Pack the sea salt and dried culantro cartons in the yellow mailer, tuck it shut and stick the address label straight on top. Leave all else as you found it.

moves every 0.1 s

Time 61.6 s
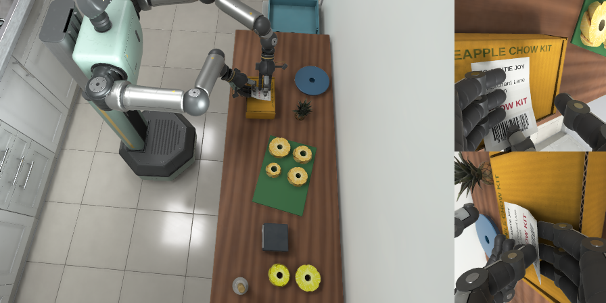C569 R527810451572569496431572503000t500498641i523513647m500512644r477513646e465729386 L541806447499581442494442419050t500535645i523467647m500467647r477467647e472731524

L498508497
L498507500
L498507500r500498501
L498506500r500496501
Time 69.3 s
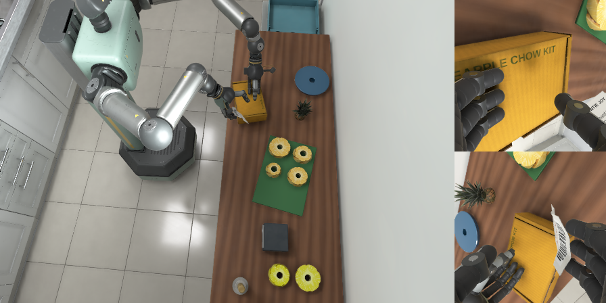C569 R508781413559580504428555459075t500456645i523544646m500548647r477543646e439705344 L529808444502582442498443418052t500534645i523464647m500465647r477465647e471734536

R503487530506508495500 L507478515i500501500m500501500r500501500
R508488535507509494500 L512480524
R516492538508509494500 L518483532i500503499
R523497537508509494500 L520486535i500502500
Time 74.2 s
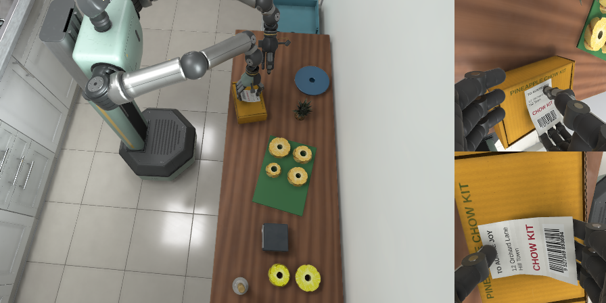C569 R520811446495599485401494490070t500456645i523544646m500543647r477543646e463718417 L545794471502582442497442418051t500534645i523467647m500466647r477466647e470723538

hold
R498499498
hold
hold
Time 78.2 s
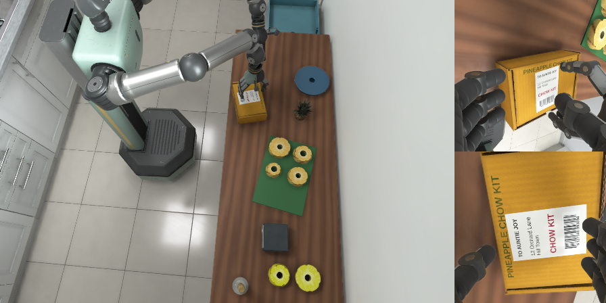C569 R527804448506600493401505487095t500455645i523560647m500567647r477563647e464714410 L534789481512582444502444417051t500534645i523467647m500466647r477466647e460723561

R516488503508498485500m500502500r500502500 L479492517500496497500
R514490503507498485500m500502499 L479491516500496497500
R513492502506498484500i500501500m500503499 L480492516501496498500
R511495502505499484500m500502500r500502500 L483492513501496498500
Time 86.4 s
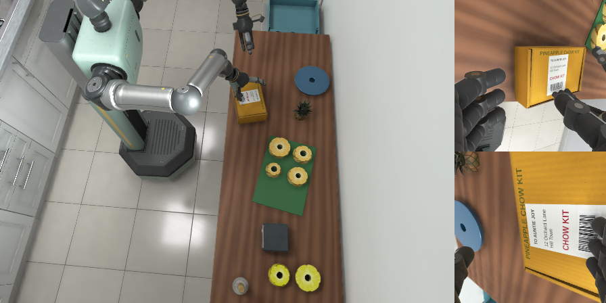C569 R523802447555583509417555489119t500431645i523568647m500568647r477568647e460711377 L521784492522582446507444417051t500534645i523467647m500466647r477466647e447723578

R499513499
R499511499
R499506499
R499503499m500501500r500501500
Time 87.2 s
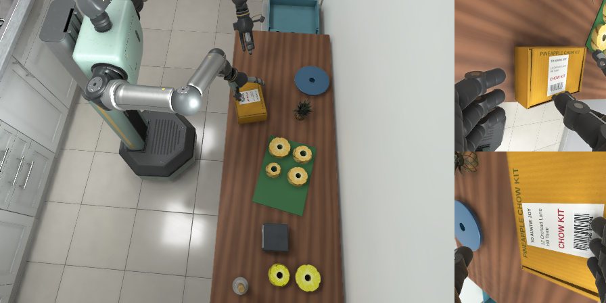C569 R520801447555583509418556488122t500430645i523568647m500569647r477569647e460711376 L522784492522582446507444417051t500534645i523467647m500466647r477466647e447723578

R473490499500500496500m500499500r500499500
R472499499501500495500
R477507500501500495500
R485517499501500496500
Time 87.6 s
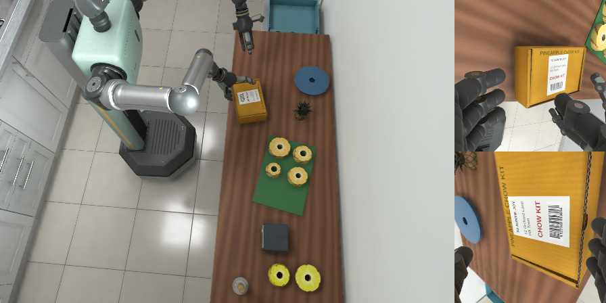C569 R510802447561579509422562489120t500430645i523568647m500568647r477568647e459709375 L521784492522582446507444417051t500534645i523467647m500466647r477466647e447723578

R493523499501500496500
R500523499500500497500
R505517501500500498500
R509509501500501499500
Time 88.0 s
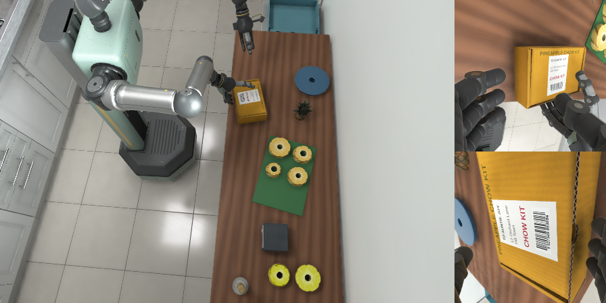C569 R511811447564576509424565489120t500430645i523568647m500568647r477568647e461716377 L522784492522582447507444417051t500534645i523467647m500466647r477466647e447723578

R512504502500503499500
R514501503500504500500
R515499503501505500500e503501512
R516499502501505499500i500499500
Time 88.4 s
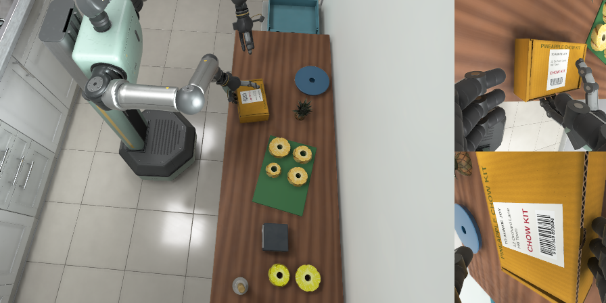C569 R517811449564576505424564494121t500430645i523569647m500569647r477569646e463717381 L521784492522582447507444417051t500534645i523467647m500466647r477466647e447723578

R516499502500505499500
R515499502500505499500m500499500
R515499502500505499500r500498500
R511499501500504500500
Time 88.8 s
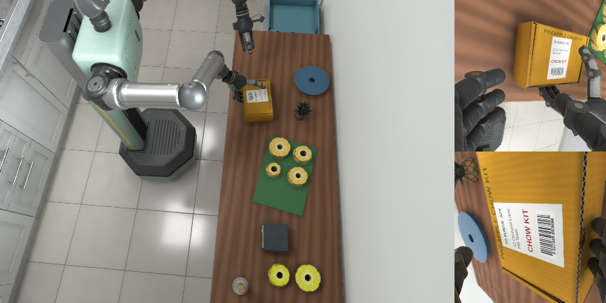C569 R524811450565576501424565500121t500430645i523568647m500569646r477569646e464718385 L521784492522582446507444417051t500534645i523467647m500466647r477466647e447723578

R507499500500503500500
R503499500m500499500
Rr500498501
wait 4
R500499499
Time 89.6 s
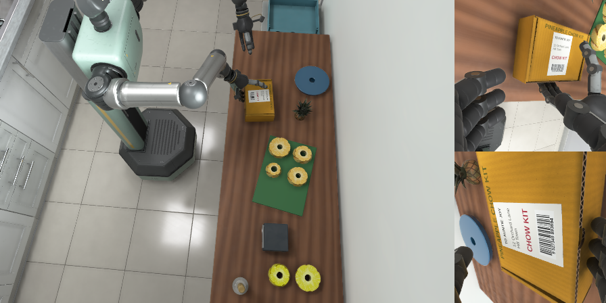C569 R526811450565576499424565501121t500430645i523568647m500568646r477568647e464719387 L521784492522582446507444417051t500534645i523467647m500466647r477466647e447723578

hold
R500499499
hold
Rr500498501
hold
R497498499
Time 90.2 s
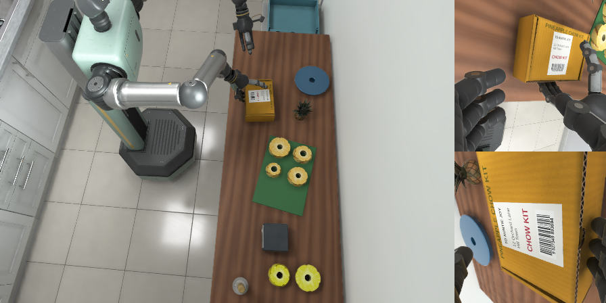C569 R526811450565576499424565501121t500430645i523568647m500568646r477568647e464719387 L521784492522582446507444417051t500534645i523467647m500466647r477466647e447723578

R493497499
R488494497500499500500r500498500
R483490493499498500500r500500499
R481483485497495501500r500501499
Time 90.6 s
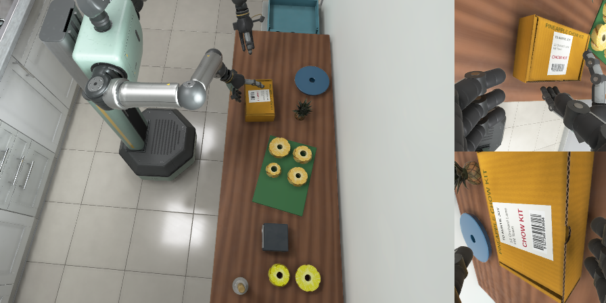C569 R521808448565576500424565498121t500430645i523568647m500568646r477566647e463717385 L521784492522582446507444417051t500534645i523467647m500466647r477466647e447723578

R481477476494492501500
R482473469493490502500
R483471466492489503500r500501500e481474464
R484468463491488503500
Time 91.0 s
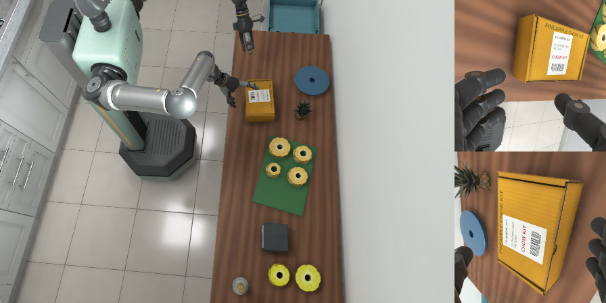C569 R513796435562578502424561479120t500430645i523568647m500568646r477568646e457707371 L521784492522582446507444417051t500534645i523467647m500466647r477466647e447723578

R483468463491487503500
R484470466492488503500
R486473468492489502500
R490480475494492502500
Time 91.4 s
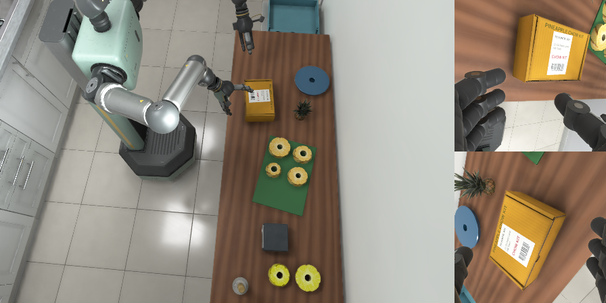C569 R507784420559581503427555459120t500430645i523568647m500568646r477568646e445699355 L521784492522582446507444417051t500534645i523467647m500466647r477466647e447723578

R493486484496495502500
R496493492
R498497498499499500500
R499499500
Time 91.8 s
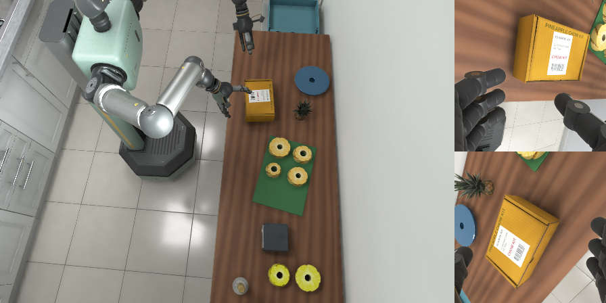C569 R505781417558582503428553455120t500430645i523568647m500568646r477568646e441697350 L521784492522582447507444417051t500534645i523467647m500466647r477466647e447723578

hold
hold
hold
hold
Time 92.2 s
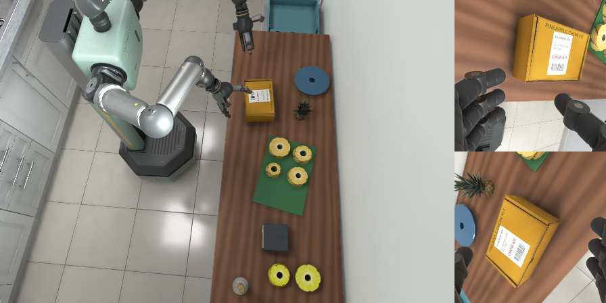C569 R506781417558581503428553455120t500430645i523568647m500568646r477568646e441697350 L521784492522582447507444417051t500534645i523467647m500466647r477466647e447723578

hold
hold
hold
hold
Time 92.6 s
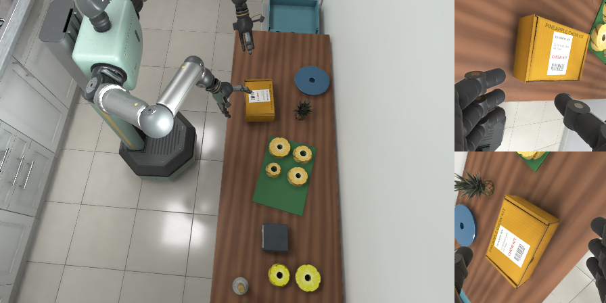C569 R506781417558581503428553455120t500430645i523568647m500568646r477568646e441697350 L521784492522582447507444417051t500534645i523467647m500466647r477466647e447723578

done
